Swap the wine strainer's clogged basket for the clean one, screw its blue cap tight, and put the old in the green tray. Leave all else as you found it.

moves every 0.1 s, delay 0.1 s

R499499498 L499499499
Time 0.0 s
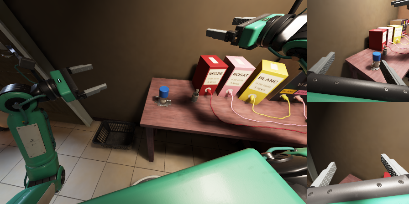C546 R561516353456507589588482545110e656566276 L449552333574507566563528427110e393632258 E485546

E490498
E466495
E440491
E427490
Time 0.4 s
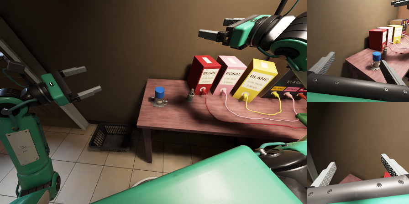C545 R550517357449507586584482552110e651566288 L440553329569507572568527432110e390633250 E481545

E437491
hold
hold
hold
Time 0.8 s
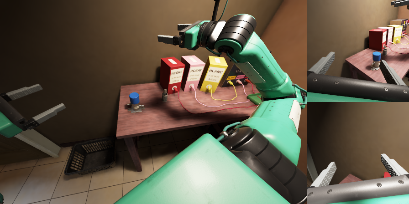C543 R516518364429507570569482570110e631567322 L417554310549507587583527451110e387633221 E467543

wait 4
R500499499
R500500499
R501501500498501500500
R501503501497501500500e498498501
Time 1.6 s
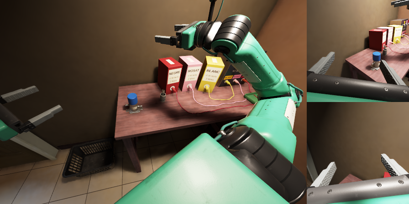C543 R515518365429507570568482571110e630567324 L416554309548507587583527452110e387633220 E466543

R501505502496501499500e497501503
R501507503494502499500e497500504
R501508504493503499500e498498504
R502510504492503499500e498498503
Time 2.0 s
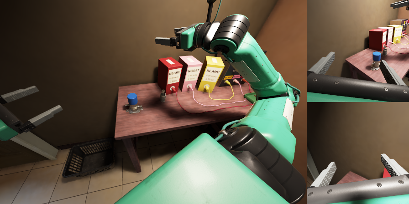C543 R516521367431514571570487571110e628568325 L416554309548507587583527452110e388634219 E466543

R502512504491503499500e497500504
R502513504490503498500e496498505
R502514504490504498500e496497505
R502515503489504497500e496498506
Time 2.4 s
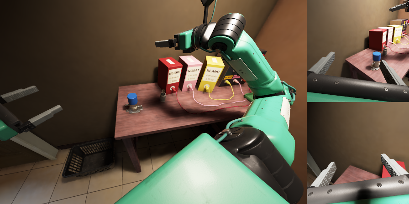C543 R516527369435525571573496568110e627568328 L416553309548507587583527452110e387633220 E466543

R502515502489504497500e494498507
R503515502489505496500e493496508
R503516501488505495500e494494508
R503515499489505495500e494495508
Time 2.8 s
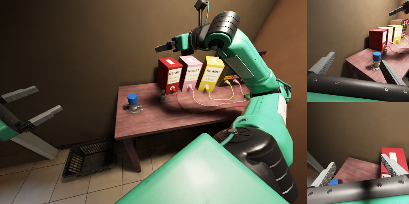C543 R517533371440539570577503564110e625567330 L416554309548507587583528452110e388634219 E466543

R504514498489505495500e492496509
R504514498489505495500e492497509
R505513498490505494500e493495508
R506511497491506494500e493494508
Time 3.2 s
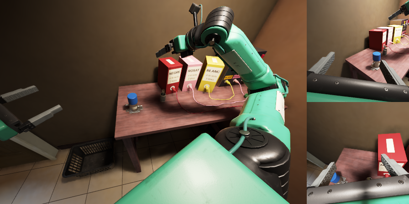C543 R519541371450557566583508556110e622563333 L416554309548507587583527452110e388633219 E466543

R506509496492506494500e493493508
R506508496492505493500e493492508
R506507496493505493500e493492508
R507506496494505494500e494492506
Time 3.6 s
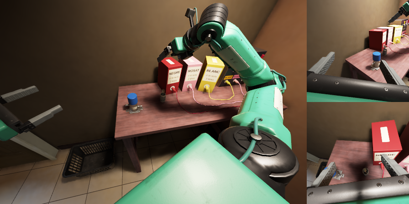C543 R522546370462569561588506548110e619560336 L416554309548507587583527452110e388634219 E466543

R507504495494505495500e495493504 Le500500500
R507503496495504495500e495493504 Le499500500
R506502497496503495500e496495503
R505502496497503496500e495495503
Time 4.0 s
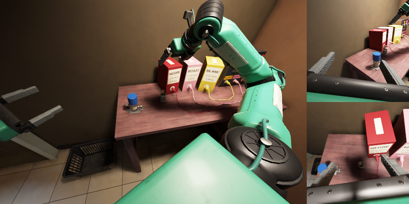C543 R525548369471576558591503542110e618557337 L416554309548507587583527452110e388634219 E466543

R504501497498503497500e496497503
R503500497499502498500e499497501
R502499498499501499500
R501499498
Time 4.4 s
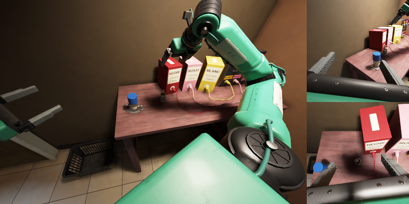C543 R527549368477579556592500538110e617555338 L416554309548507587583527452110e387633219 E466543

hold
hold
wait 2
R499498497
hold
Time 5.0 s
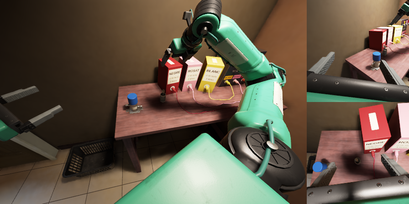C543 R527549368477580556593500538110e617555338 L416554309548507587583527452110e387633219 E466543

R500498498
hold
hold
L503501505500500505500
L507503513501501512497
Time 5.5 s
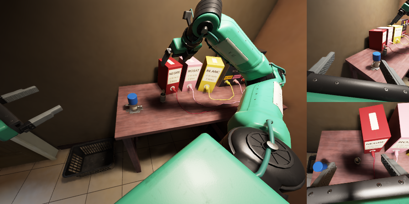C543 R527549368477580556593500538110e617555338 L416554310548509587582530452110e387633220 E466543

L513505526501503521500
L518508538500505530500e484470532
L522510543500508537500e483462539
L525511544500511540495e485457541
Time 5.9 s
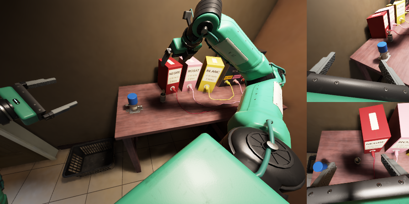C543 R527549368477580556593500538110e617555338 L424557325547528584558561446107e380621232 E466543

L525511541500514540500e489454541
L526511536500517540500e494453540
L526512532499520540500e499453539
L527513529498523539495e504453538
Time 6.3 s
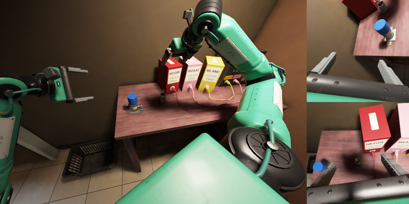C543 R527548368477580556593500538110e617555338 L435563343540556572498579439102e378600250 E466543

L527513524497526537500e509454537
L528513520496529536497e514454536
L529513516495532534500e520457535
L529514511493534532500e525460533
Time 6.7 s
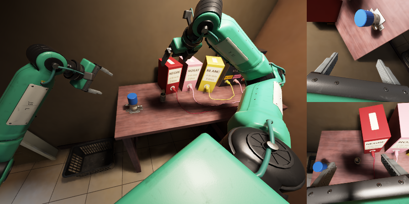C543 R527548368477580556593500538110e617555338 L448569353530580552433556451094e383580265 E466543

L529514507492536530500e529463531
L530514504490539527495e534465530
L531515499488542524500e533463525
Re500500500 L530514495487542521500e533455521
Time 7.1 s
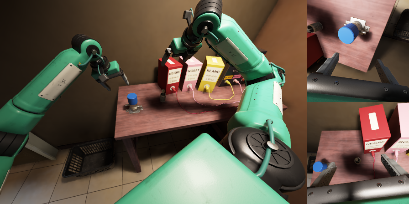C543 R527548368477580556593500538110e617555337 L461577355515596524401516498089e397564278 E466543

L526511493487538517500e530456515
L522509493489532512497e529465512
L515506494491522507500e522475507
L508503496494513504500e516481504
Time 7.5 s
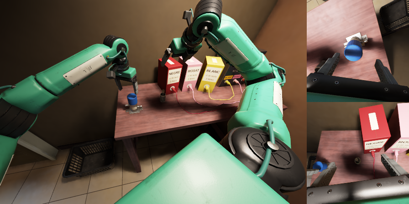C543 R527549368477580556593500538110e616555337 L471582353501600502410500543086e409548284 E466543

L503500497498506501500
L501499498500502500500
L500499498
hold
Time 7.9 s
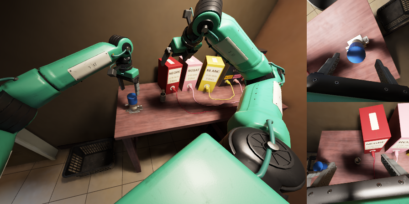C543 R527548368477580556593500538110e616555338 L472581352500600500412500548086e410544284 E466543

hold
hold
L500498498
L500498497
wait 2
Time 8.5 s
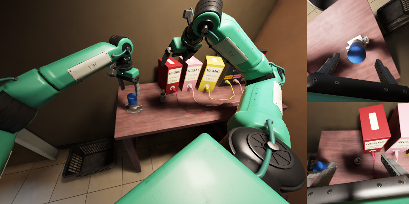C543 R527548368477580556593500538110e616555338 L472581352500600500412500548086e410545284 E466543

hold
L500505499500500500497
L501511499500500500490
L502519499499500500500
L503525500499501500493
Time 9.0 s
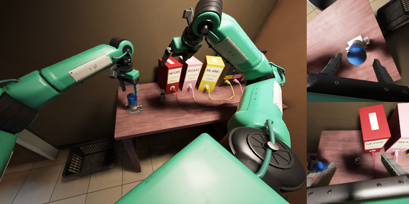C543 R527548368477580556593500538110e616555338 L473585352500600500412500548076e410547284 E466543

L502525499
L500520498
L499513498
L500508498
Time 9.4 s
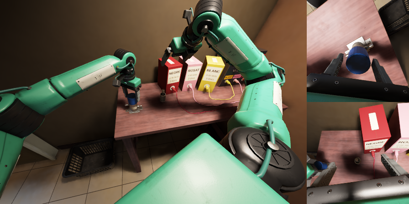C543 R527548368477580556593500538110e616555338 L473594352500600499413500549069e410552284 E466543

hold
L500500499500500500497
L500498499500500500470
hold
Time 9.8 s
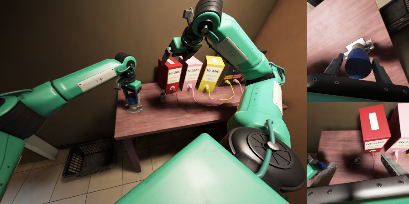C543 R527548368477580556593500538110e616555338 L473597352500600499413500549066e410553284 E466543

L500498498
hold
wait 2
L500498498501497500500
L500498498501492500500
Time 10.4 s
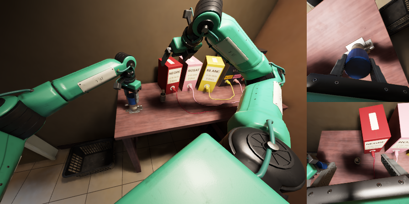C543 R527548367477580556593500538110e616555338 L473597352500600499412500548052e410553284 E466543

L500498498500481500500
L500498498500469500500
L500498498500457501500
L500498498500448501500
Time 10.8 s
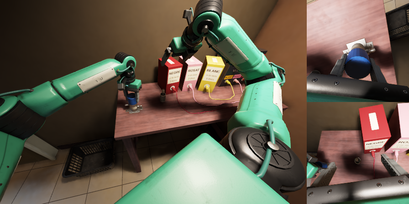C543 R527548367477580556593500538110e616555338 L473597352500600499403500524052e410553284 E466543

L500498498500444501500
L500498498500444501500
L500498498499444501500
L500498498499444501500
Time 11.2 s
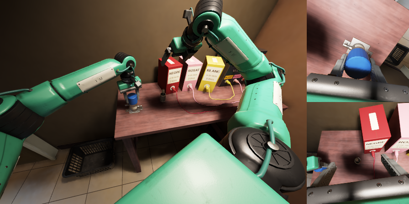C543 R527548367477580556593500538110e617555338 L473597352500600500423500436052e409552284 E466543

L500498498499444501500
L500498498499444501500
L500498498499444501500
L500498498498444500500
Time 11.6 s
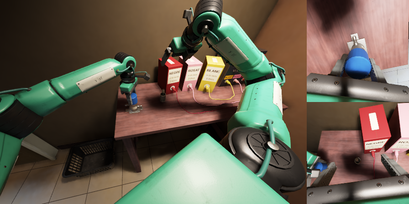C543 R527548367477580556593500538110e617555338 L473597352500600500498500400052e409551284 E466543

L500498498498444500500e504504502
L500498498498444500500
L500498498498444500500
L500498498498444500500
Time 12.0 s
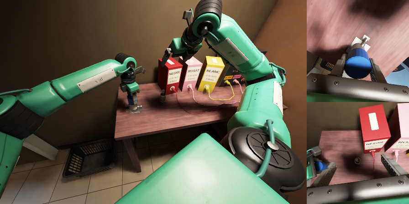C543 R527549368477580556593500538110e617555337 L473597352499600501574501433052e410552284 E466543

L500498498499444499500
L500498499499444499500
L500498499499444499500
L500498499499444499500
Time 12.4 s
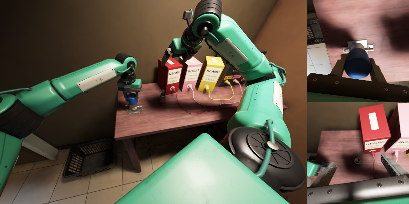C543 R527549368477580556593500538110e617555337 L473597352499600500599501512052e410551284 E466543

L500498499499444499500
L500498499499444499500
L500498499500444499500
L500497499500444499500
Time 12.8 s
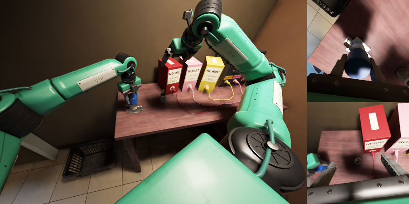C543 R527549368477580556593500538110e617555337 L473597352499600500556501583052e410550284 E466543

L500497499500444499500
L500496499500446499500
L500496499500455500500
L500495499500466500500
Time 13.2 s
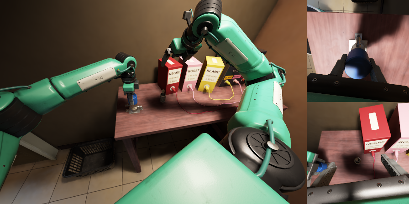C543 R527549368477580556593500538110e617555337 L473597352499600499477501597052e410549284 E466543

L500495499500481499500
hold
hold
L500496499500503500510
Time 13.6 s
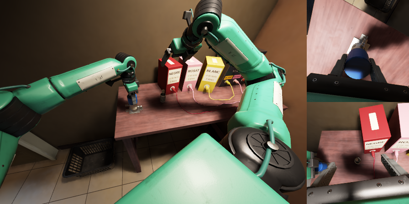C543 R527549367477580556593500538110e617555337 L473597352499600499455501589052e410549284 E466543

L500496499500508500500
L500497499500520499500
L500501498500532499500
L499501498500544500500
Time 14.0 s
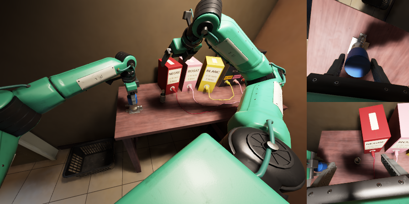C543 R527549368477580556593500538110e617555337 L473596352500600499475501597062e410549284 E466543

L499500498501554500500
L500500499501558499500
L500500499500558499500
L500499498500558500500
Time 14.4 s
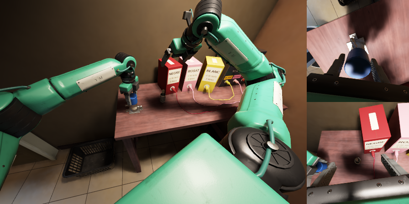C543 R527549368477580556593500538110e617555337 L473597352500600499544501590062e410550284 E466543

L500499498501558500500
L500499499501559500500
L499499499500559500500
L500499498500558500500
